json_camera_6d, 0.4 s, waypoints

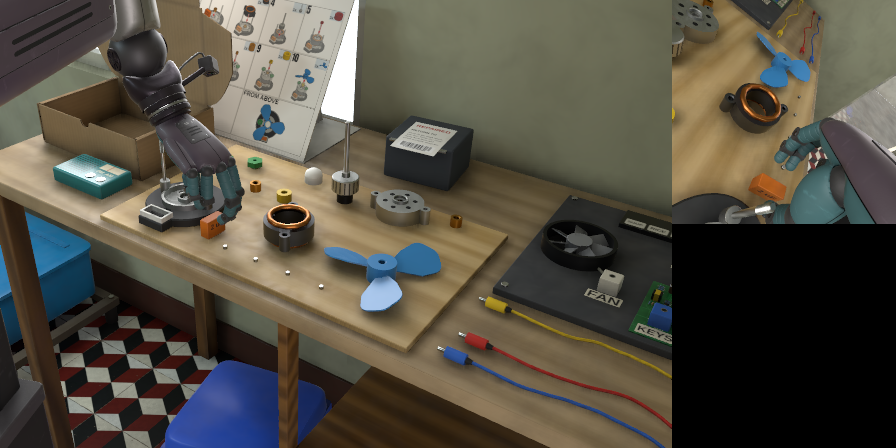R -176 -24 1061, -2 86 51, 78 33 -54, 40, tips 15 19 125, 24 74 126, 6 74 125, -10 40 66, -21 39 59. Base. Camera 583, 3 -86 -51
{"arm": {"position": [-0.176, -0.024, 1.061], "rotation": [0.631, -0.382, 0.676, 0.776, 0.332, -0.537], "gripper": 0.040, "thumb": [0.015, 0.019, 0.125], "index": [0.024, 0.074, 0.126], "middle": [0.006, 0.074, 0.125], "ring": [-0.010, 0.040, 0.066], "little": [-0.021, 0.039, 0.059]}, "base": [0.000, 0.000, 0.000]}

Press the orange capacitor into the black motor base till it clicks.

{"arm": {"position": [-0.178, -0.013, 1.068], "rotation": [0.624, -0.384, 0.680, 0.781, 0.327, -0.532], "gripper": 0.026, "thumb": [0.015, 0.027, 0.125], "index": [0.024, 0.066, 0.126], "middle": [0.006, 0.067, 0.125], "ring": [-0.010, 0.040, 0.065], "little": [-0.021, 0.039, 0.059]}, "base": [0.000, 0.000, 0.000]}
